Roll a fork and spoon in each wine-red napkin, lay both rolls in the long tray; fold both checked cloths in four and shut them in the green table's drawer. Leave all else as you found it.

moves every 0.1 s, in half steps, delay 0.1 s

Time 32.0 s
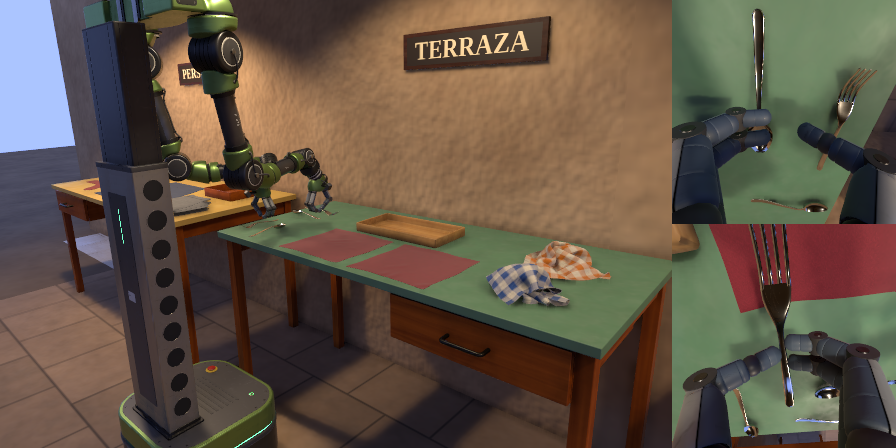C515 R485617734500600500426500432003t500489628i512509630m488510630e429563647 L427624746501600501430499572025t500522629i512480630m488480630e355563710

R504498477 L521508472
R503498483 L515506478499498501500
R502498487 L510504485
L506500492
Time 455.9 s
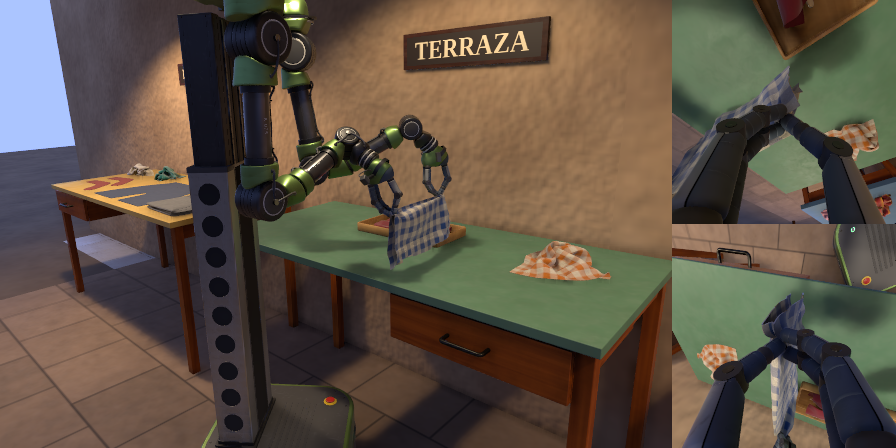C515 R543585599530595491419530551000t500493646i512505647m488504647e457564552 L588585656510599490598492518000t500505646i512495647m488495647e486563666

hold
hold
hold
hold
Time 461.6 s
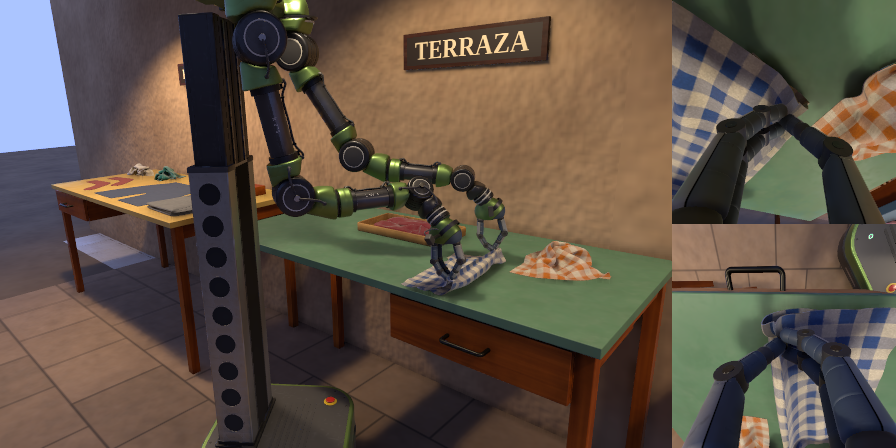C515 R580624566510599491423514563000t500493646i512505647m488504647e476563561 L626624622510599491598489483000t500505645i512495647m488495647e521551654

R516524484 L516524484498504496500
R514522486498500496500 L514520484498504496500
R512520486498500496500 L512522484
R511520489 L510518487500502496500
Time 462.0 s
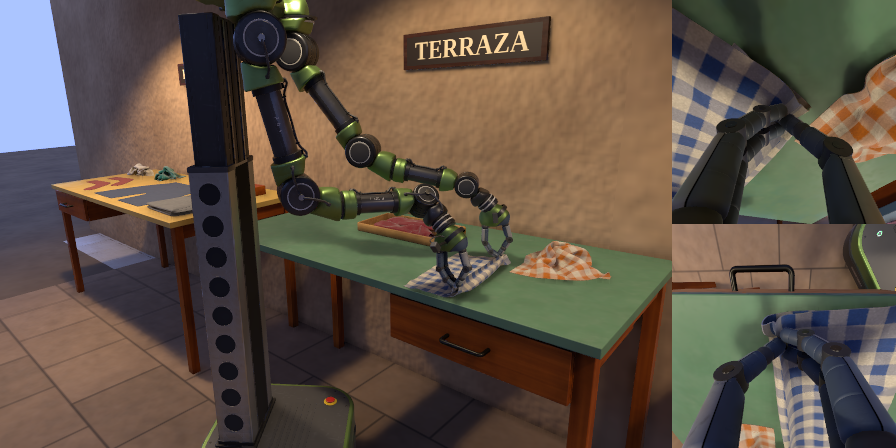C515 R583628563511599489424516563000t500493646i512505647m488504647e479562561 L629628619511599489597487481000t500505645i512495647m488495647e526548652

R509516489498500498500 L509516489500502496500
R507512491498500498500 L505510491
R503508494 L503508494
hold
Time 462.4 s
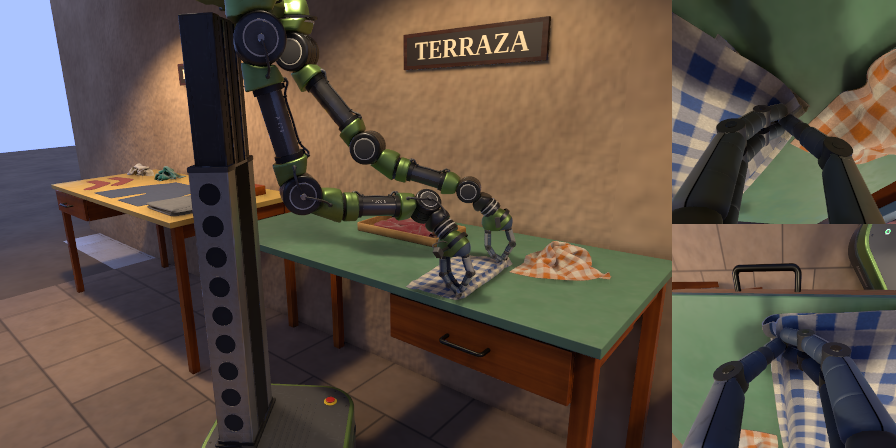C515 R585631561512599488424517563000t500493646i512505647m488504647e481562561 L631631617513599489597485480000t500505645i512495647m488495647e529545650

hold
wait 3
R503500496 L504498498
R509500493 L509498493
R516500486 L516498486500502500500
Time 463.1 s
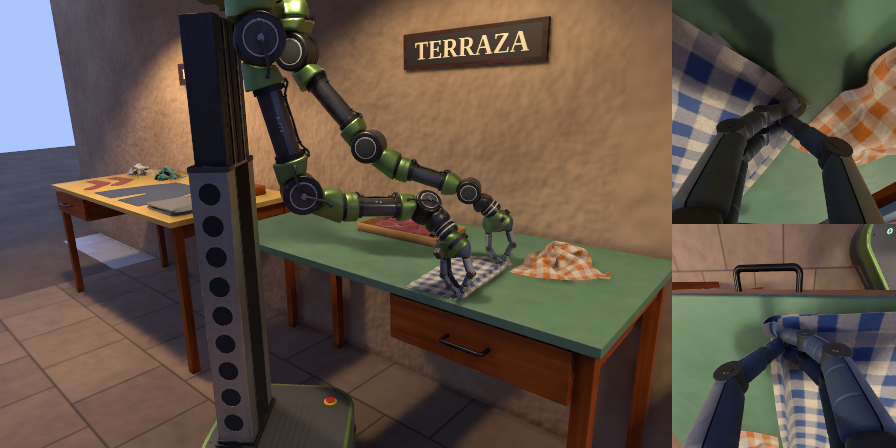C515 R585631561513598488424517563000t500493646i512505647m488504647e481562561 L631631617513599489597485480000t500505645i512495647m488495647e531544650

R522500479 L524500481
R527500477 L528500479498502500500
R527500477 L522498481e593392467
R520500481 Le572410475
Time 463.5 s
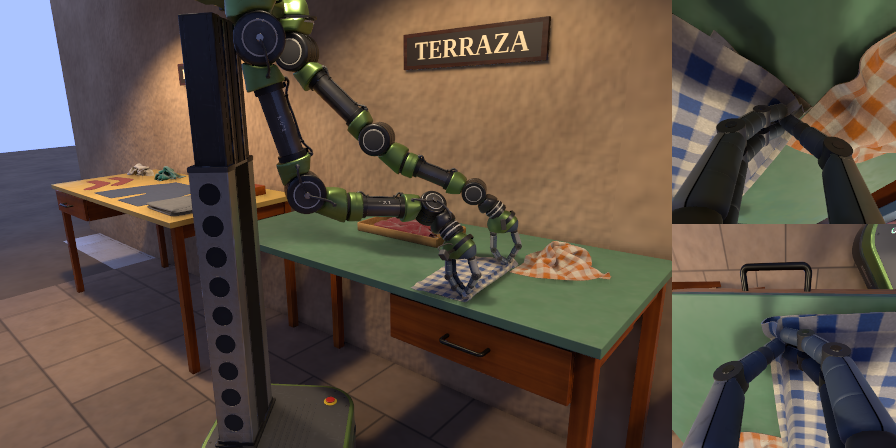C515 R588632558513598488424517563000t500493646i512505647m488504647e484561561 L635632614513599489597485479000t500505645i512495647m488495647e539536647

Le541446485
Le515478494
L492494503e504494500
Le498500500
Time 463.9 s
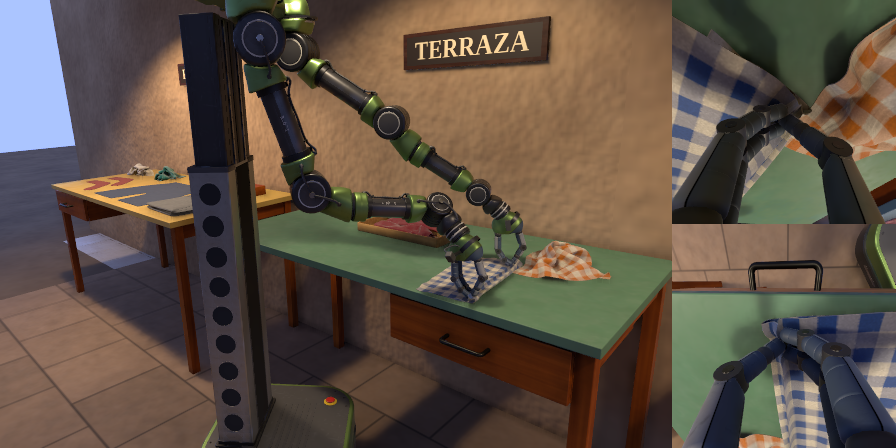C515 R591632556513599488424517563000t500493646i512505647m488504647e487561561 L637632612513598488597485479000t500505645i512495647m488495647e548525643

hold
hold
hold
R494490503 L496490502e463550512
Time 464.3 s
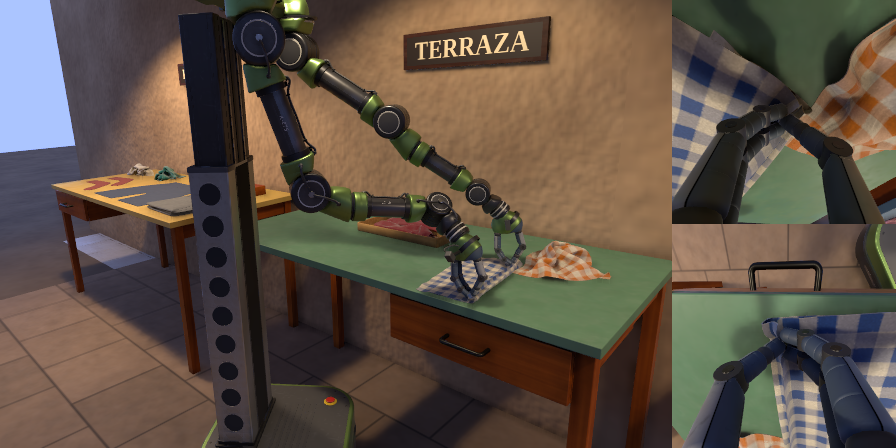C515 R591632556513598488424517563000t500493646i512505647m488504647e487561561 L637632612513598488597485479000t500505645i512495647m488495647e548525643

R491478507 L489478507
R483460512 L480458515500498500500
R474442519500498500500 L468438522
R467424524500496500500 L465416526500496498500
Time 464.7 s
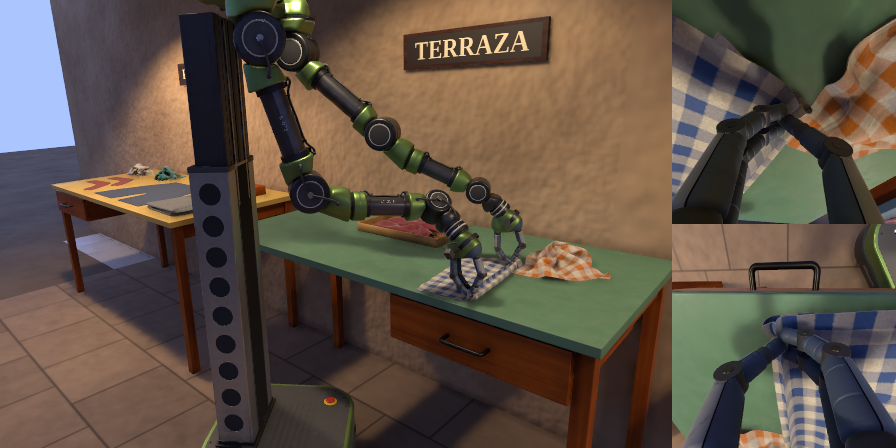C515 R590629556513598488424517563000t500493646i512505647m488504647e485561561 L636630613512599488597486479000t500505645i512495647m488495647e539537647

R463412529500494500500 L461406529500496498500
R459410529500494500500 L453404532500494500500
R457412529498494500500 L448406534500492500500
R453418528498492502500 L438412540498492502500
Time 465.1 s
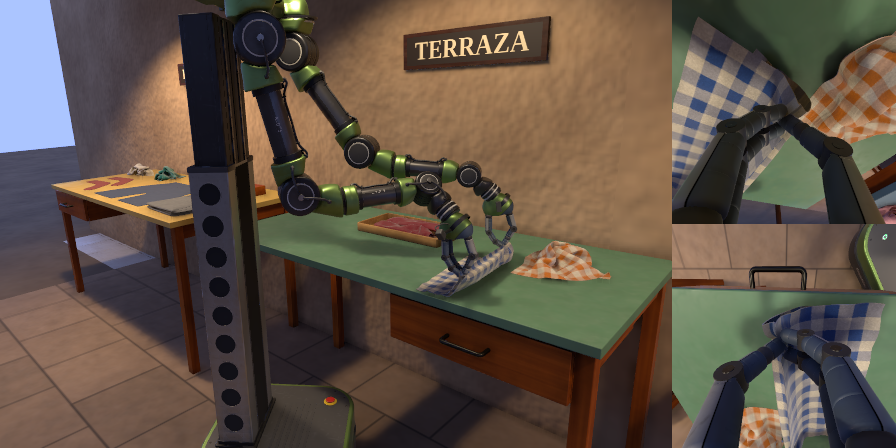C515 R585616560513598488422518561000t500493646i512505647m488504647e479562561 L630617618513598488597485481000t500505645i512495647m488495647e524549652

R451422528498490502500 L433418542498490502500
R447424529498490502500 L427422543498490502500
R447428529498490502500 L425426543500490502500
R447428527498490502500 L423428544498490502500
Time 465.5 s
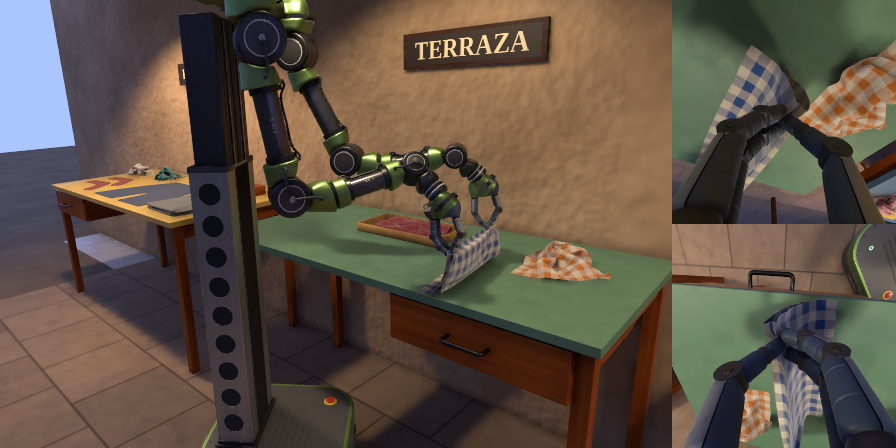C515 R577603565513598488419518557000t500493646i512505647m488504647e473563560 L619603624513598488598486487000t500505645i512495647m488495647e512556657

R447432525500490502500 L423430544498488502500
R446436523500488502500 L420436542498488500500
R444444519500488502500 L416442538500486500500
R441456513500486500500 L409454531500486500500
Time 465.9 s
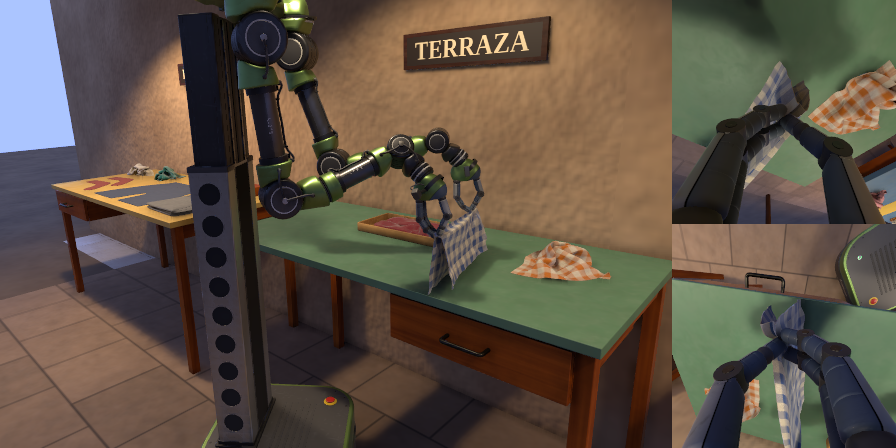C515 R569592569513598488416518552000t500493646i512505647m488504647e468564559 L607592631513598488599486493000t500505645i512495647m488495647e501560660

R440468507500484500500 L402466524502484502500
R436480502500482500500 L395478517502484502500
R435488496502482500500 L391488513502482500500
R435494494502482500500 L386494510502482500500
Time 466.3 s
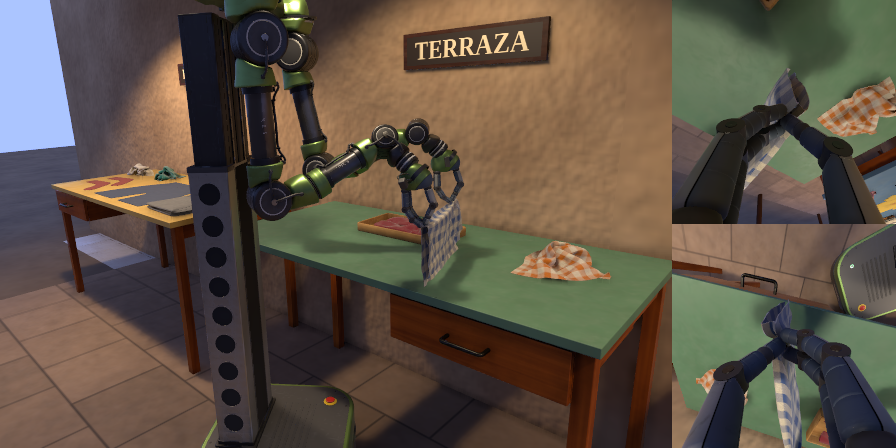C515 R560586571514598489412518544000t500493646i512505647m488504647e460564557 L592586636514598490599486501000t500505645i512495647m488495647e489563663

R435496492502482500500 L386496510502480500500
R435496494502480500500 L386496508502480500500
R433496492502480500500 L386496508502480500500
R435496492502480500500 L386496508502480500500
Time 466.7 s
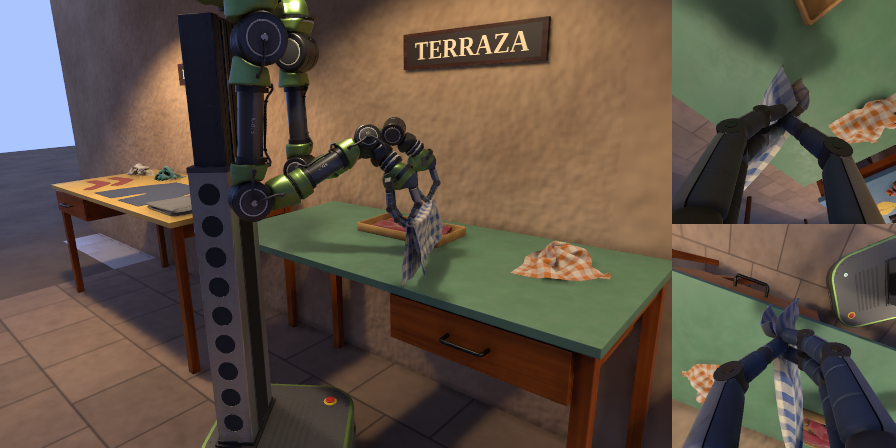C515 R549585570515598492408517535000t500493646i512505647m488504647e448563552 L574585637515598492598486512000t500505645i512495647m488495647e473564668

R433496492502482500500 L386496510502482500500
R435496494502482500500 L386496510502482500500
R435496494502482500500 L388496509502482500500
R441496493502482500500 L398496508502482500500
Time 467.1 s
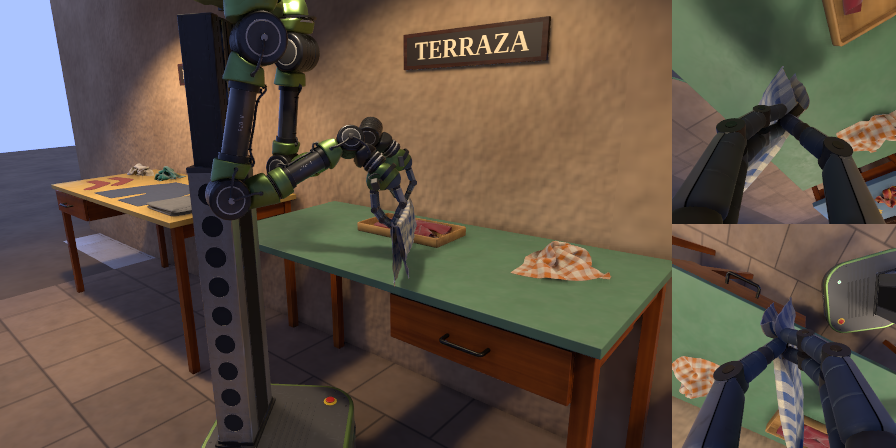C515 R539585569516599495405517525000t500493646i512504647m488504647e436560548 L555584639517598495596485522000t500505645i512495647m488495647e458562676

R447498494502484500500 L410496507502484500500t500481489
R459498495502488500500 L432498506502488500500
R471500497500492500500 L452498504
L474500503500496502500
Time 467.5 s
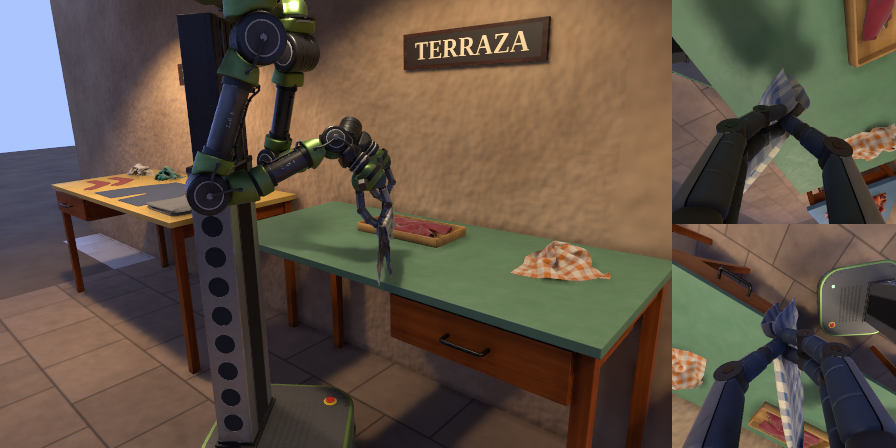C515 R530584568517598497403517516000t500493646i512504647m488504647e425556544 L540584640518598497594484530000t500505645i512495647m488495647e450558687

R494500499500498500500
hold
hold
hold
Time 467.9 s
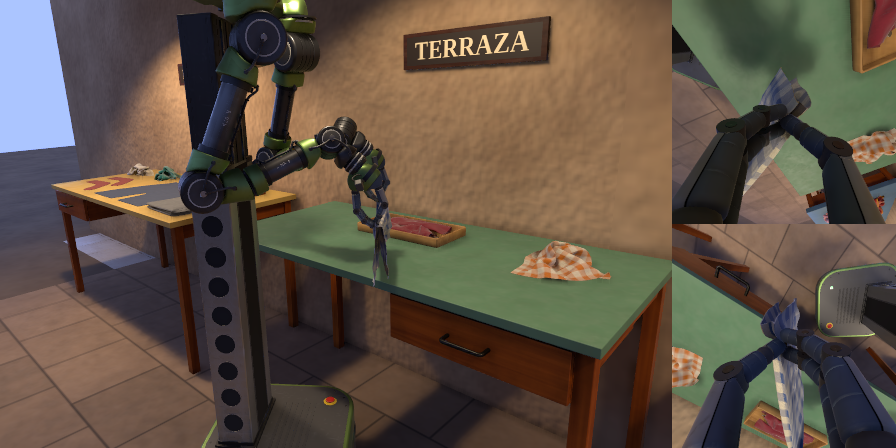C515 R528584568517598498403517515000t500493646i512504647m488504647e423554543 L537584640517598498593484532000t500505645i512495647m488495647e449557690

hold
hold
hold
hold
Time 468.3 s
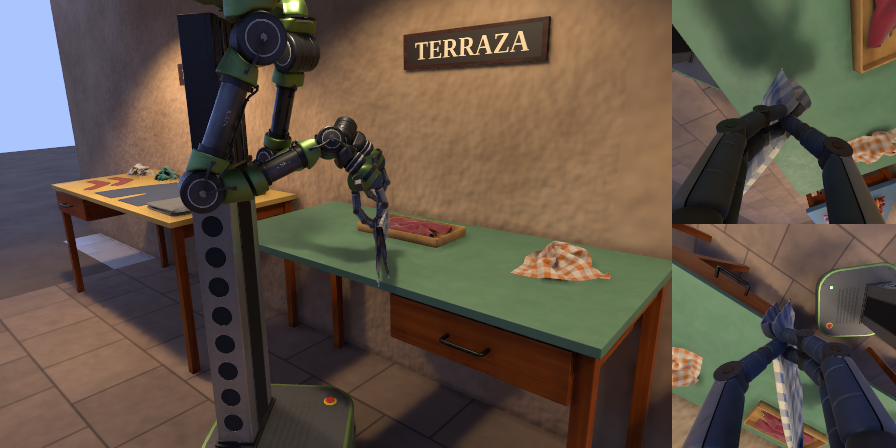C515 R528584568517598498403517515000t500493646i512504647m488504647e423554543 L537584640517599498593485532000t500505645i512495647m488495647e449557690

hold
hold
hold
B500498502
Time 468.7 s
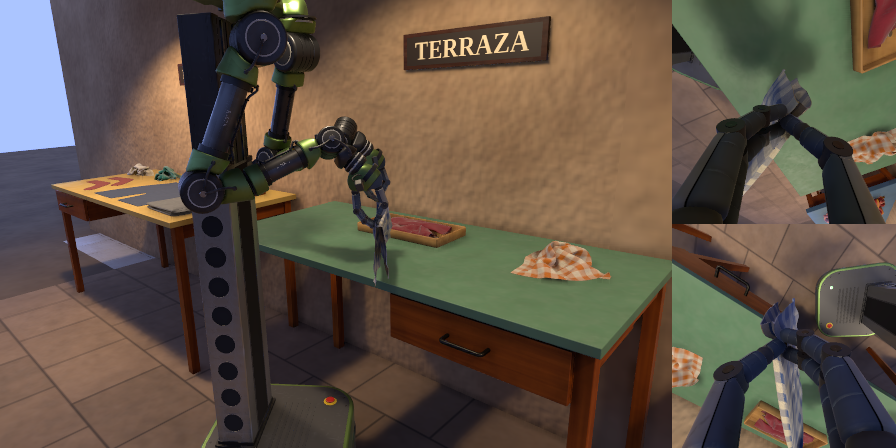C515 R528584568517598498403517515000t500493646i512504647m488504647e423554543 L537584640517599498593485532000t500505645i512495647m488495647e449557690

B499493509
B498485520
B498477531
B497469542
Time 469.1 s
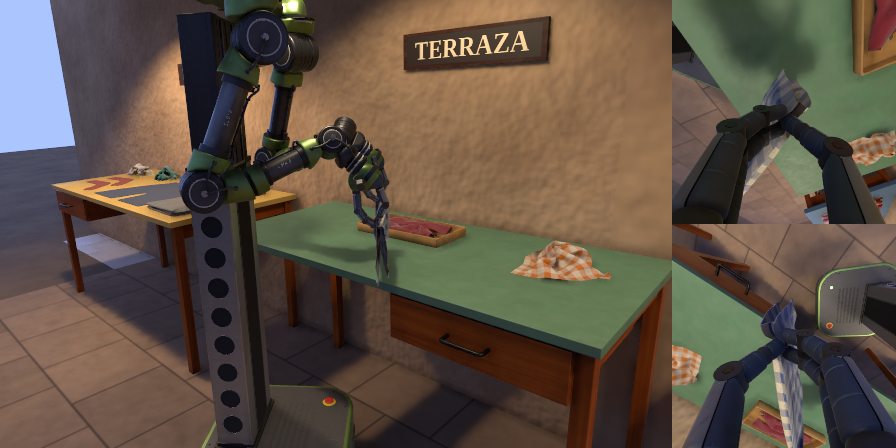C515 R529584568517599498402517512000t500493646i512504647m488504647e424554540 L536584641517599498593485534000t500505645i512495647m488495647e447557687

R497500492 B497462551
B496455560
B496450567
B496446573
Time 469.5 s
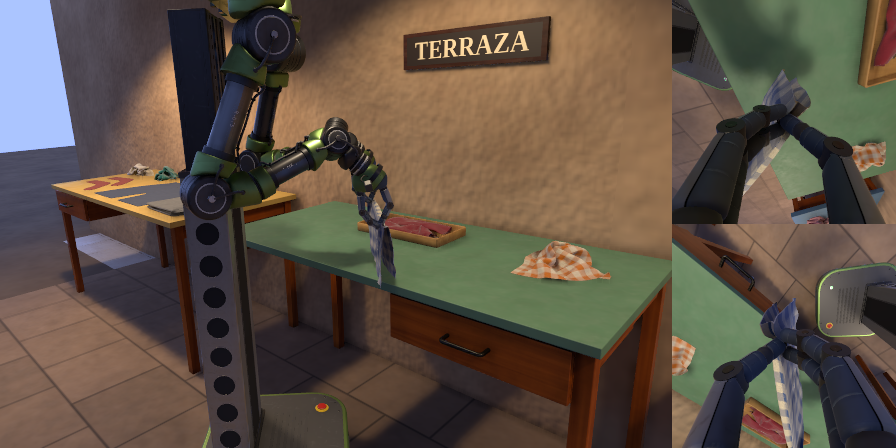C515 R531584564517598501402517498000t500493646i512504647m488504647e432554522 L528584637517599501587485547000t500505645i512495647m488495647e434557672

B497443578
B497440581
B497438584
Rt500520489 B497437584
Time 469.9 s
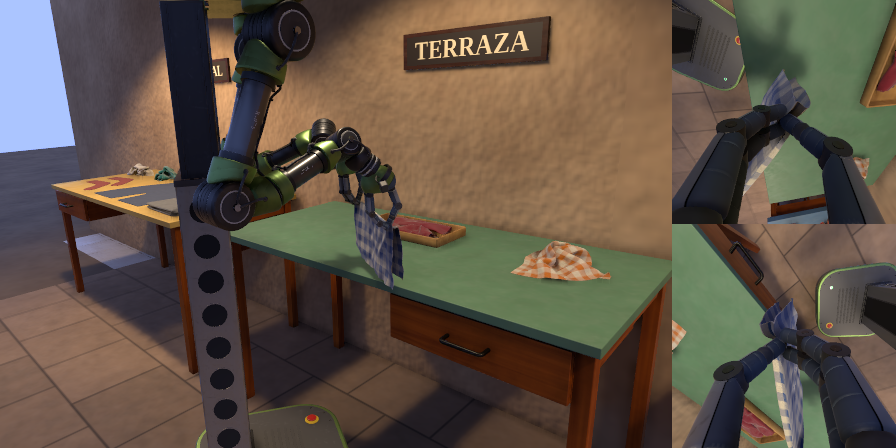C515 R537584561517598504404517477000t500493646i512504647m488504647e449554498 L518584631517598504575485565000t500505645i512495647m488495647e418557644

B497438584
B496440581
B496443577
B496447572
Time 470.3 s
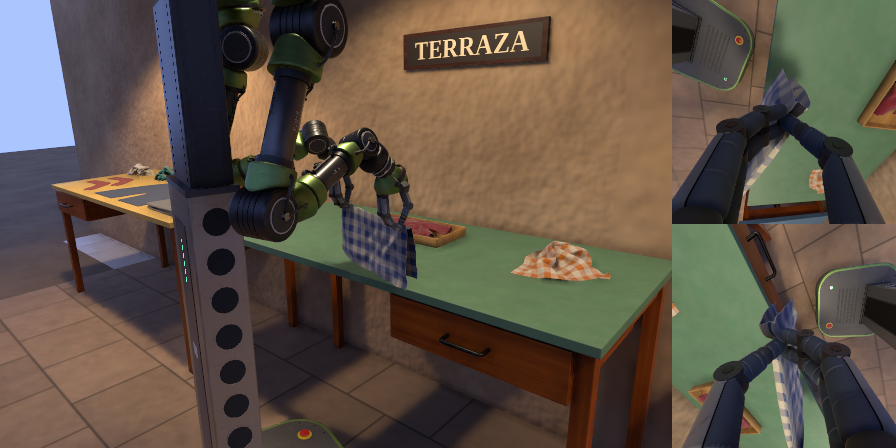C515 R544584557515598508413517455000t500493646i512504647m488504647e474554476 L509584621515598508557484581000t500505645i512495647m488495647e409557610

B497452566
B497458558
B497464549
B497471540
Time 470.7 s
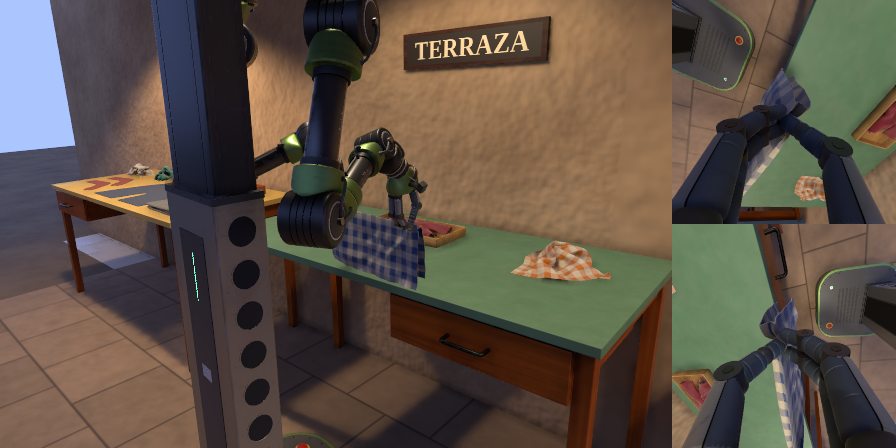C515 R550584556513598511423517439000t500493646i512504647m488504647e497554463 L504584612513598511540484590000t500505645i512495647m488495647e407557583

B498478530
B499486519
hold
hold
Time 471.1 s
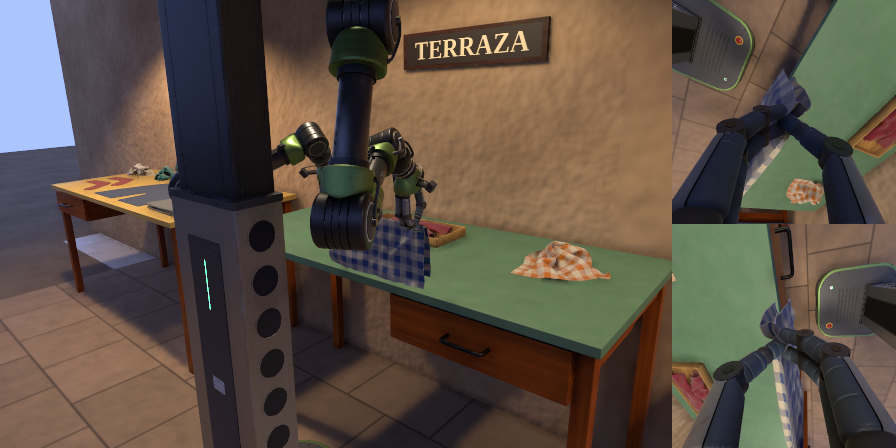C515 R553584556512598512429517432000t500493646i512504647m488504647e509554459 L502584608512599512532484593000t500505645i512495647m488495647e408557569

hold
hold
hold
hold
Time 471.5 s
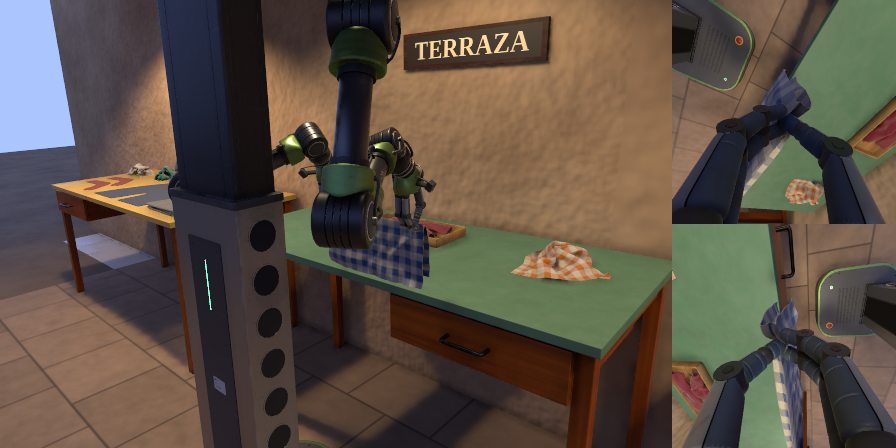C515 R553584557512599512429517432000t500493646i512504647m488504647e509554459 L501584609512599512532485594000t500505645i512495647m488495647e408557569

hold
hold
hold
hold
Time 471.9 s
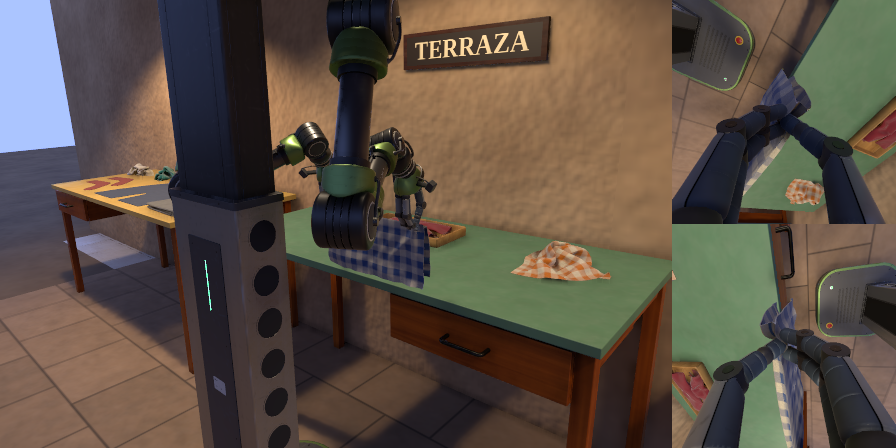C515 R553584557512598512429517432000t500493646i512504647m488504647e509554459 L502584608512599512532485594000t500505645i512495647m488495647e409557569

hold
hold
hold
R504500504 L504500504
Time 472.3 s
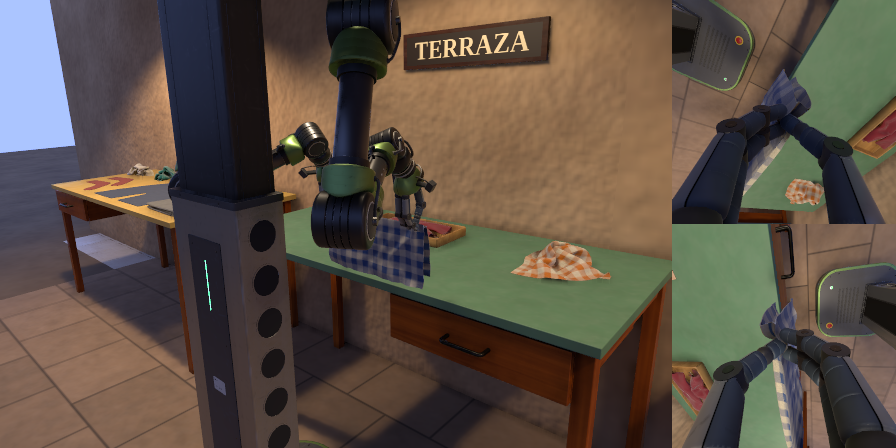C515 R553584557512598512429517432000t500493646i512504647m488504647e509554459 L501584608512599512532485594000t500505645i512495647m488495647e409557569

R511500511 L511500511
R521500521 L520500523
R529498530 L528500531
R541500541 L539500543
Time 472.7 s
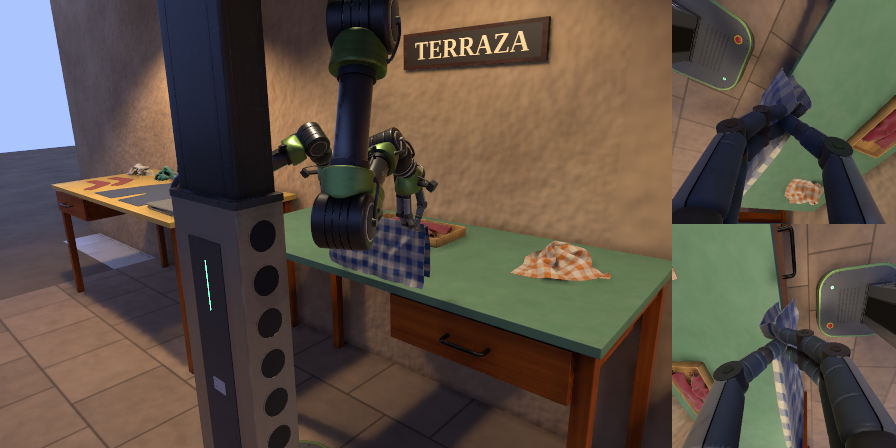C515 R554584558512599512429517432000t500493646i512504647m488504647e509555461 L503584610512599512532485594000t500505645i512495647m488495647e411558569

R550500554 L549500553
R562500566 L562500566
R569500573 L570500574
R574500578 L576500580
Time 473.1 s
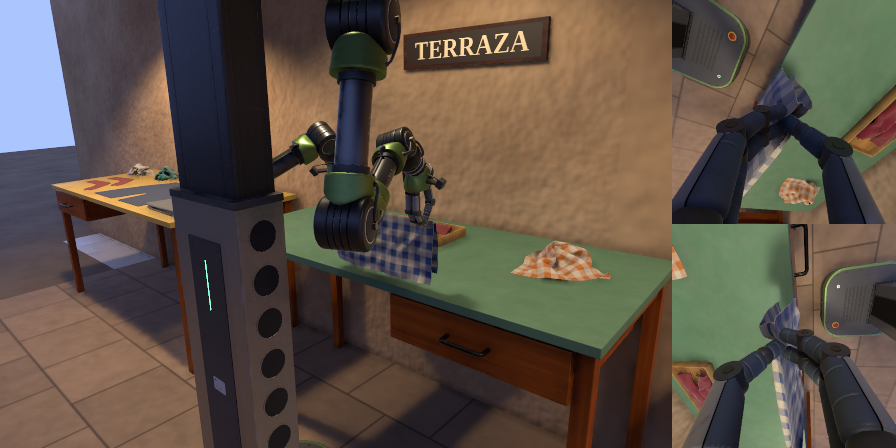C515 R562585566512599512429517432000t500493646i512504647m488504647e510560473 L510584617512599512532485594000t500505645i512495647m488495647e421561569

R578500580 L577500581
R577498581 L576500583
R578498580 L576500583
R577498581 L576500583
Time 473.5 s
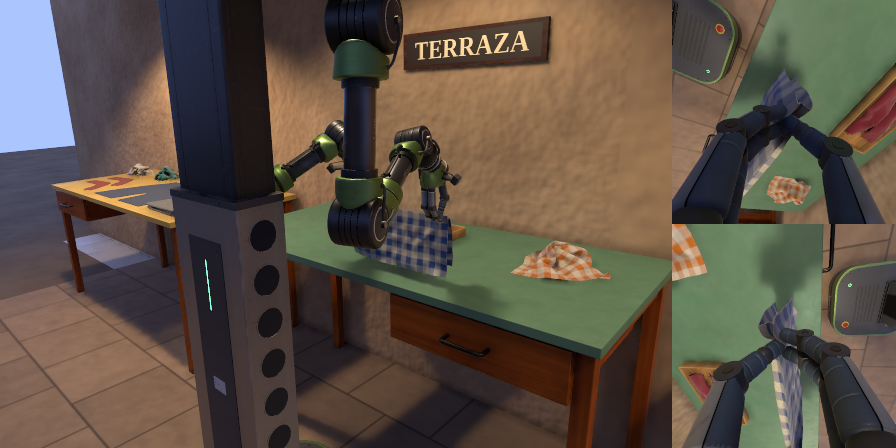C515 R574585579512599512429517432000t500493646i512504647m488504647e517564490 L523584631512599512532485594000t500505645i512495647m488495647e438564574

R577498581 L576498580
R577498581 L576498580
R576498580 L576498580
R577500578 L576500583
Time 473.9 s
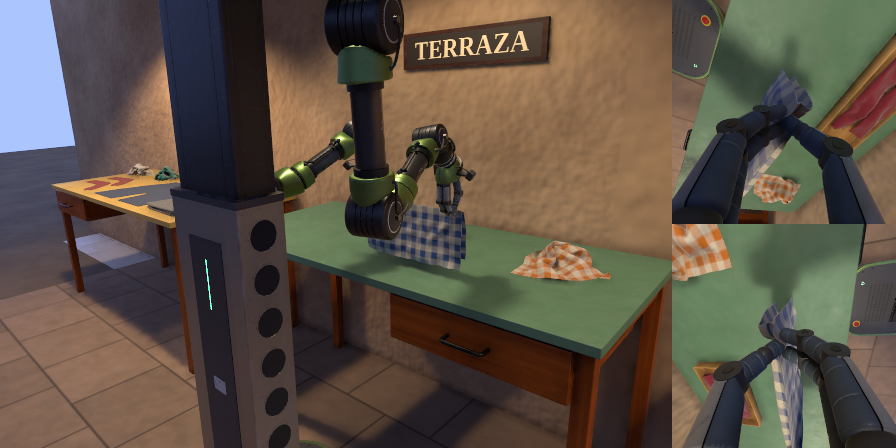C515 R587585593512599512429517432000t500493646i512504647m488504647e526564506 L535585644512599512532485594000t500505645i512495647m488495647e453563582

R576498580 L576500583
R576498580 L574500581
R574498578 L574498578
R569498573 L569498573
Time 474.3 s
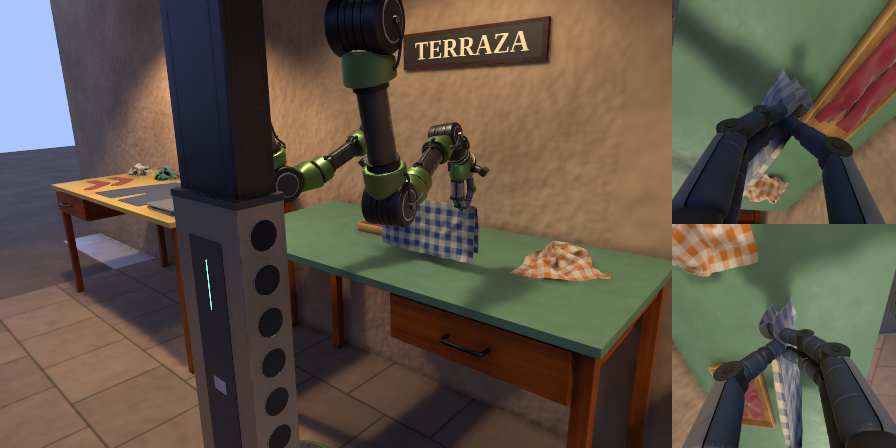C515 R600585606512599512429517432000t500493646i512504647m488504647e535561519 L548585658512599512532485594000t500505645i512495647m488495647e466560591

R562498566 L562498566
R552498556 L550498554
R542498543 L541498544
R531498531 L529498533
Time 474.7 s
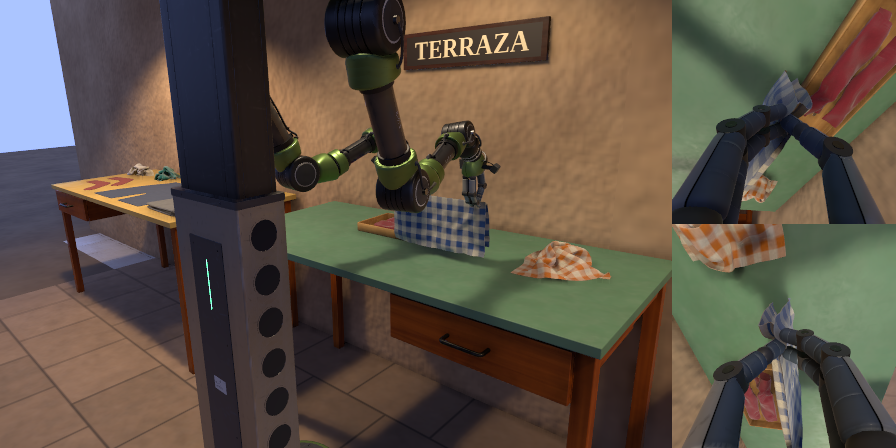C515 R611585618512599512429517432000t500493646i512504647m488504647e544556530 L559585669512599512532485594000t500505645i512495647m488495647e477554599

R520498520 L520498523
R507500507 L507500507
R493504493 L493506493
R480512477 L479510479
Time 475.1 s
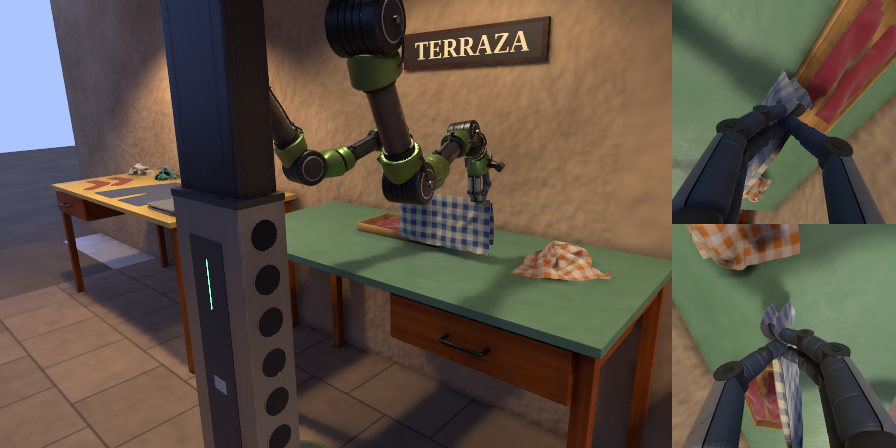C515 R615585622512599512429517432000t500493646i512504647m488504647e547553535 L563585674512599512532485594000t500505645i512495647m488495647e481551602

R469518466 L468516467
R461522457 L459522459
R457524453 L455524454
R455526452 L454526453
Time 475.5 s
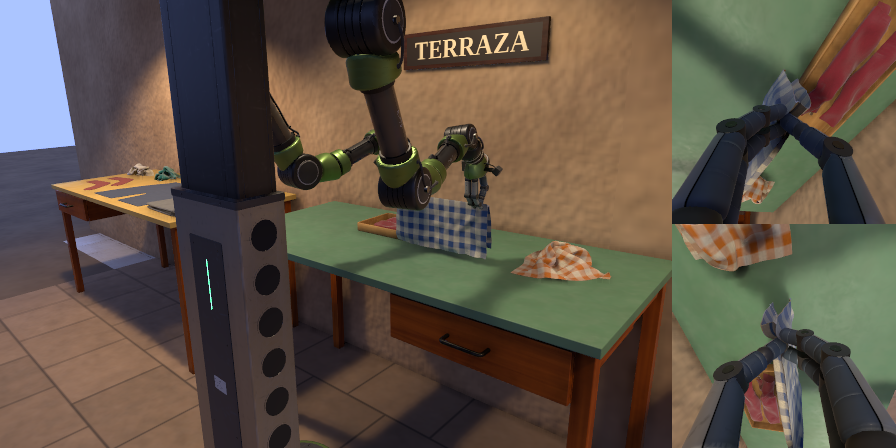C515 R611588618512598512429517432000t500493646i512504647m488504647e543556530 L560588670512599512532485594000t500505645i512495647m488495647e477554599

R454528450 L452528451
R454526450 L454528450
R452526451 L454528450
R454526453 L452526451
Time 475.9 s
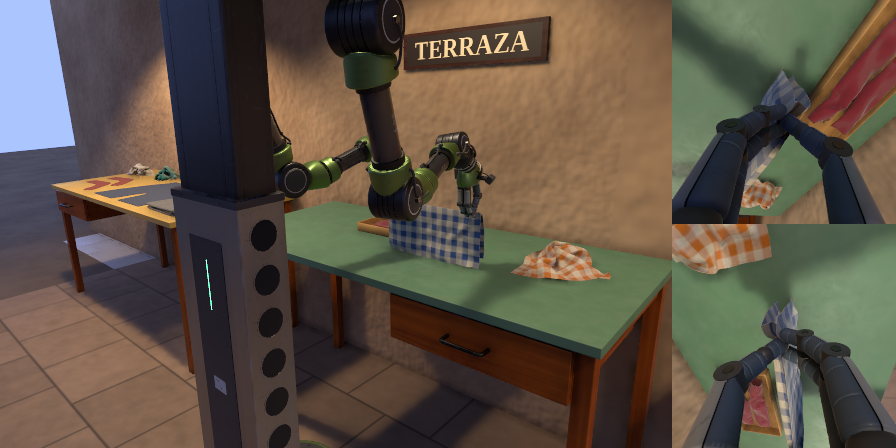C515 R604593611512598512429517432000t500493646i512504647m488504647e537560522 L552592662512598512532484594000t500505645i512495647m488495647e469559593

R454528453 L454528453
R455530452 L454528453
R455530452 L455530454
R458534454 L457534456
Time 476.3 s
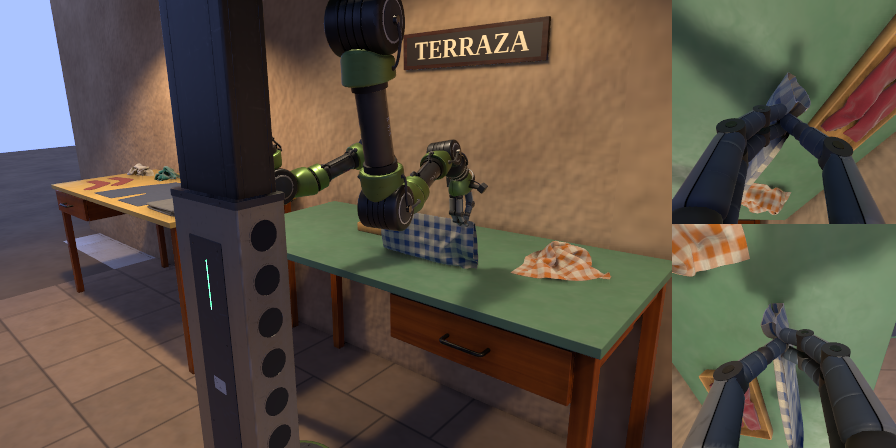C515 R597597603512598512429517432000t500493646i512504647m488504647e531562513 L545597654512598512532484594000t500505645i512495647m488495647e460562587

R459538456 L458538457
R461542457 L459542459
R461544457 L461544460
R462544459 L461544460
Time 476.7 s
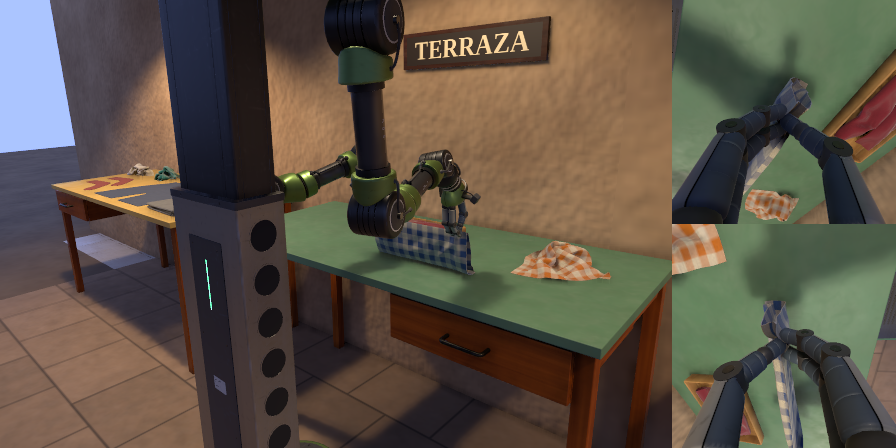C515 R590603596512598512429517432000t500493646i512504647m488504647e525564505 L538603647512598512532484594000t500505645i512495647m488495647e452563581

R462544459 L462544459
R462544459 L459544459
R462544459 L461544460
R462544459 L461546460
